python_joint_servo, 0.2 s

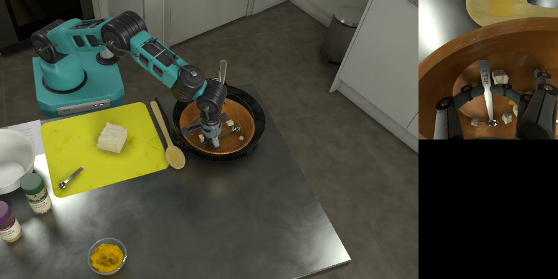R joints -36 53 60 -19 67 -136, 488 407 970, -9 9 -99, -98 -17 7, 7, tips 0 -13 108, 19 76 116, 0 9 109, -19 75 117. Camera 1239 61 2001, -57 26 -78, 32 94 9
arm.servo_j([-0.631, 0.931, 1.040, -0.323, 1.172, -2.379])
arm.gripper.move(0.007)
arm.move_thumb(0.000, -0.013, 0.108)
arm.move_index(0.019, 0.076, 0.116)
arm.move_middle(0.000, 0.009, 0.109)
arm.move_ring(-0.019, 0.075, 0.117)

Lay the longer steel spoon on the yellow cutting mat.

arm.servo_j([-0.629, 0.919, 1.036, -0.333, 1.180, -2.371])
arm.gripper.move(0.000)
arm.move_thumb(0.000, -0.012, 0.107)
arm.move_middle(0.000, 0.006, 0.107)
